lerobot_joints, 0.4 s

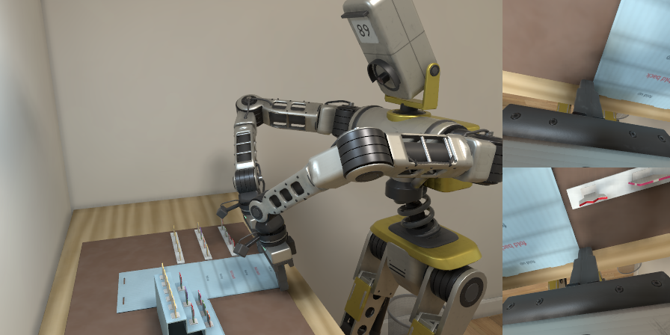R joints 99 46 -126 113 -84 65 72, 349 -200 23, -19 2 -98, -20 -98 1, 0. L joints 101 0 -128 84 -61 61 57, 389 -7 23, -18 5 -98, -20 -98 -2, 0. Torso joints 432. Base. Camera 856 816 605, -41 -86 -29, -90 43 -2
{"right_j1.pos": 99.2, "right_j2.pos": 46.1, "right_j3.pos": -125.5, "right_j4.pos": 112.7, "right_j5.pos": -83.8, "right_j6.pos": 64.6, "right_j7.pos": 72.2, "right_grip.pos": 0, "left_j1.pos": 101.1, "left_j2.pos": -0.1, "left_j3.pos": -128.1, "left_j4.pos": 84.1, "left_j5.pos": -61.1, "left_j6.pos": 60.7, "left_j7.pos": 57.0, "left_grip.pos": 0, "t1.pos": 432.3, "forward.pos": 0.0, "left.pos": 0.0, "turn_left.pos": 0.0}

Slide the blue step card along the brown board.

{"right_j1.pos": 96.2, "right_j2.pos": 49.9, "right_j3.pos": -126.0, "right_j4.pos": 133.6, "right_j5.pos": -97.6, "right_j6.pos": 63.9, "right_j7.pos": 93.1, "right_grip.pos": 0, "left_j1.pos": 108.1, "left_j2.pos": 1.3, "left_j3.pos": -131.4, "left_j4.pos": 109.4, "left_j5.pos": -68.3, "left_j6.pos": 48.1, "left_j7.pos": 76.7, "left_grip.pos": 0, "t1.pos": 431.3, "forward.pos": -0.3, "left.pos": 0.0, "turn_left.pos": 0.0}
